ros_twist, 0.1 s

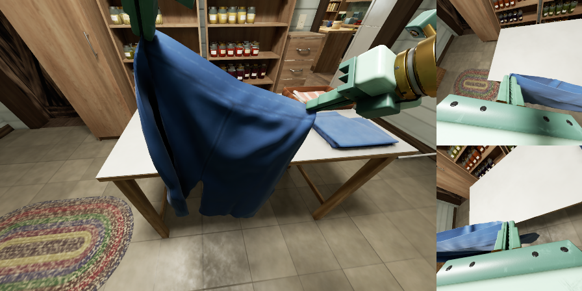R 460 -237 291, 67 30 -68, 0 -92 -40, 3. L 455 64 423, 67 30 -68, -1 -91 -40, 3. Base. Head -6 43. Camera 202 -8 437, 73 -7 -68, -10 -100 0

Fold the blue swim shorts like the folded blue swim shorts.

right_twist: {linear: {x: 0.000, y: 0.000, z: 0.000}, angular: {x: 0.00, y: 0.00, z: 0.00}}
right_gripper: {position: 0.001}
left_twist: {linear: {x: 0.000, y: 0.000, z: 0.000}, angular: {x: 0.00, y: 0.00, z: 0.00}}
left_gripper: {position: 0.000}
cmd_vel: {linear: {x: 0.000, y: 0.000}, angular: {z: 0.00}}
head: {pan: 0.00, tilt: 0.00}
